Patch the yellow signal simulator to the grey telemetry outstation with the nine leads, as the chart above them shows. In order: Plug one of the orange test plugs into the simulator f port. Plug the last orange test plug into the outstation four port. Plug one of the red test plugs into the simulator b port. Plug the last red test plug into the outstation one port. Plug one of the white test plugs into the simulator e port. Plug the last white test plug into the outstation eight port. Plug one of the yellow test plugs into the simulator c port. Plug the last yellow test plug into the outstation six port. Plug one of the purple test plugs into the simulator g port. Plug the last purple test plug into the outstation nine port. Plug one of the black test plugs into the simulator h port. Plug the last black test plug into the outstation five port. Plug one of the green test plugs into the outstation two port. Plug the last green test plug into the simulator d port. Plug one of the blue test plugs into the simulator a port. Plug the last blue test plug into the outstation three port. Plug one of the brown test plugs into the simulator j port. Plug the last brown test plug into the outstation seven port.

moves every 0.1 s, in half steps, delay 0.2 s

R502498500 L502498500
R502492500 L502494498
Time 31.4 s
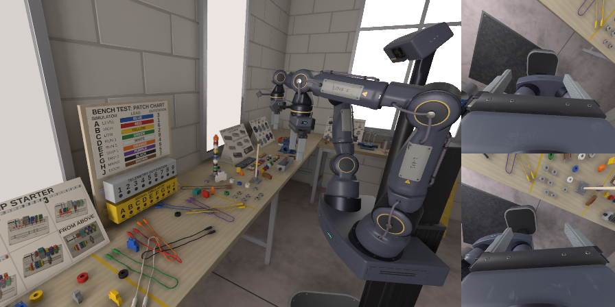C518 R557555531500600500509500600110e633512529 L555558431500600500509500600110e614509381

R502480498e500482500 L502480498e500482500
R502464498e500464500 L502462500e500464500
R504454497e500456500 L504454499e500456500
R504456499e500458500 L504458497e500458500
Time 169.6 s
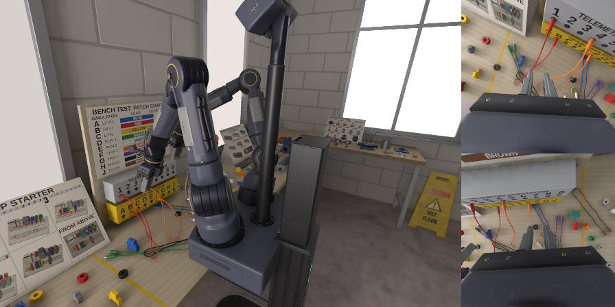C518 R441592519473595516553500585021e527501513 L421610466469595505517501598020e473499419

R570472576499500496500 L550506588500484502500
R571472578499500496500 L552504590502484502500
R570474576499500496500 L551504584502486502500
R570474572499502496500 L549506582500488500500
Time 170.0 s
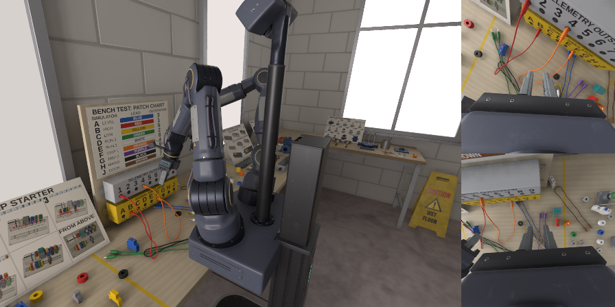C518 R457586537475596515552500585021e543500513 L432611486467594501505500600020e482504435

R559476563 L542504571500488500500
R549480552500500498500 L534502560502490502500
R537484538 L526502543502492502500
R525488523500500498500 L518502526
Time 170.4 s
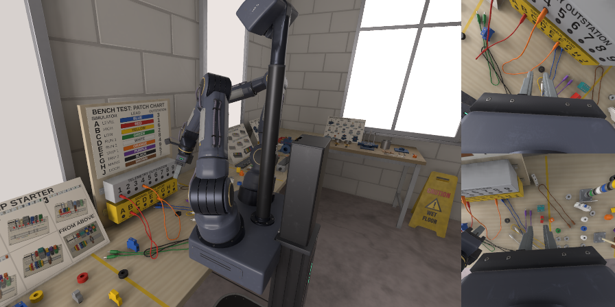C518 R471581551477596514553500585021e551500510 L442612503466594498496500600020e488510447

R513494510 L510500513500498500500
hold
R500498498
hold
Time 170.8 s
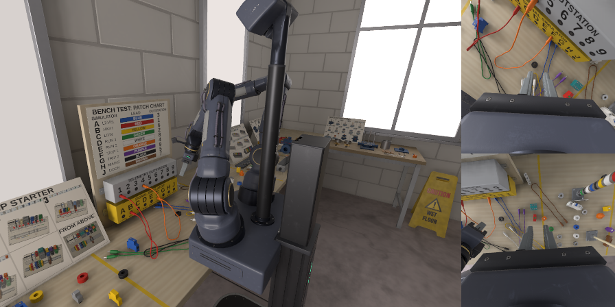C518 R474580555478596514553500585021e552500510 L444613507466594497494501600020e490512449

hold
hold
R499498494 L499498494
R497498492 L497498492
hold
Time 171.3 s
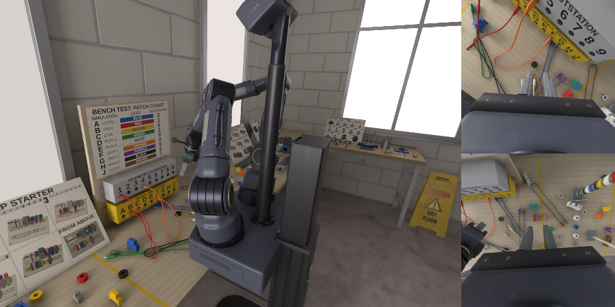C518 R474580555478596514553500585021e552500510 L444613506466594497494501600020e490512449

hold
hold
B497500500
B486501500
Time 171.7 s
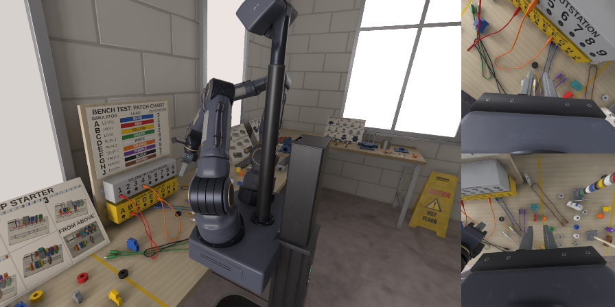C518 R473580554478596514553500585021e552500510 L443613506466594497494500600020e490512449

B471502500
B458503500
B451503500
B454502500
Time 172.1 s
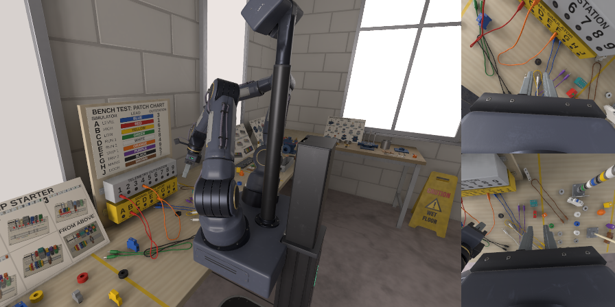C518 R482580548478597514553500585021e562500503 L453613500466594497494501600020e499512442

R496502501 B465502500
B482501500
hold
hold
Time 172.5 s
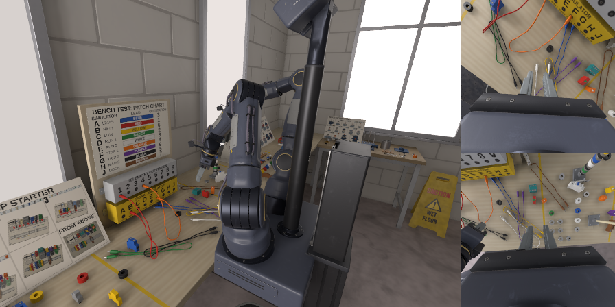C518 R496580539477596514553500585021e574500495 L466612490466594498494500600020e512512434

hold
hold
hold
hold
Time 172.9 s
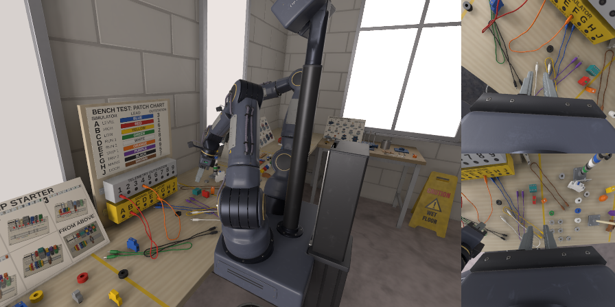C518 R495580539478596514553500585021e574500495 L465613491466594497494501600020e511512434

hold
L500502498
L502522498
L501548496
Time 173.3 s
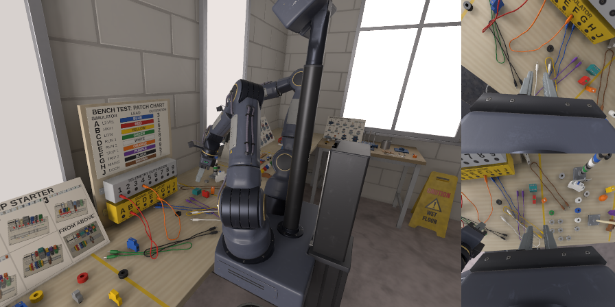C518 R495580539478596514553500585021e574500495 L465613491466594498494500600020e511512434

L502574498
L502592498
L500596498
L502594498
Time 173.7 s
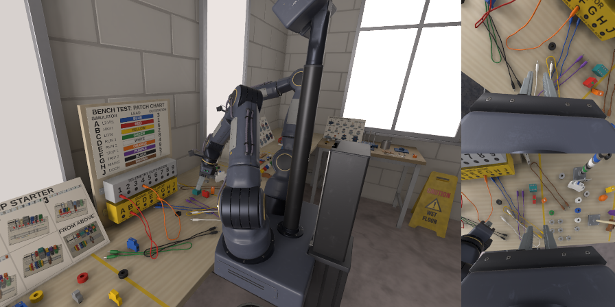C518 R495580539478596514553500585021e574500495 L465628491466594497494501600020e511519442

L502580498
L502566498
L502548498502502500500
L502532498
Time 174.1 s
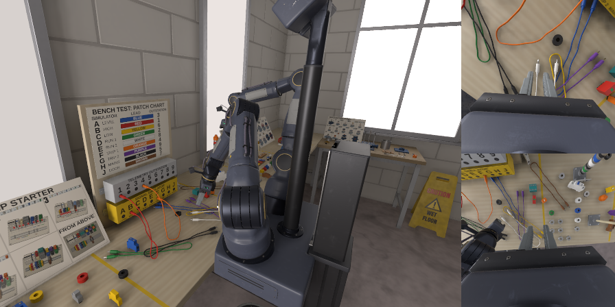C518 R495580539478596514553500585021e574500495 L466648491466594497494501600020e511530451

L499516496
L500504498
hold
hold
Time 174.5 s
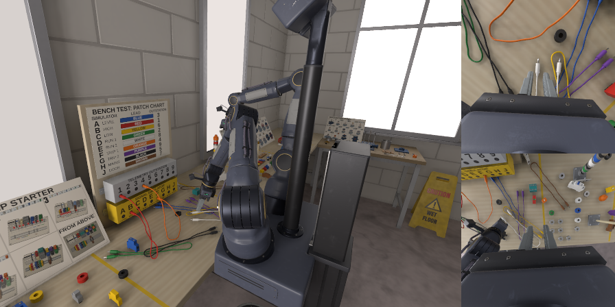C518 R495580539478596514553500585021e574500495 L465651491466594498495500600020e511533454

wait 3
L502510498499498510500
L502522498499498520500
L504526497499498524500
L502526498499498524500
L499526496499498522500
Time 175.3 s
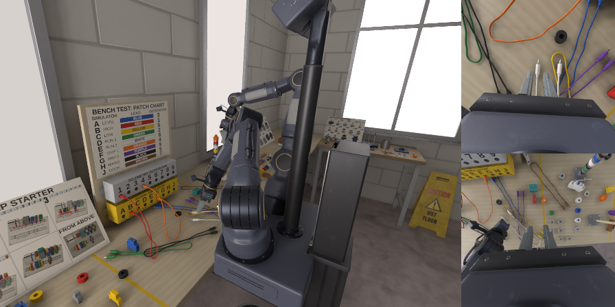C518 R495580539478596514553500585021e574500495 L466655491457590497493500600020e522540457

L497524496500498518500
L494526497500498514500
L489526495499500510500
L488522498
